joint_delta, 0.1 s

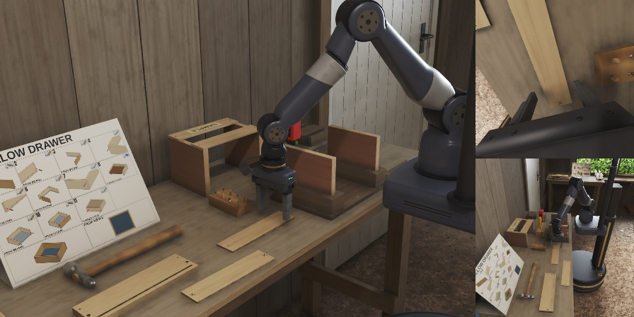R joints -54 51 83 0 46 -34, 349 392 37, 0 0 -100, 100 -4 0, 75. Torso joints 512. Base. Camera -505 1462 714, 63 -69 -36, -75 -66 -3

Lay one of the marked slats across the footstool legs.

R498519495500487507496
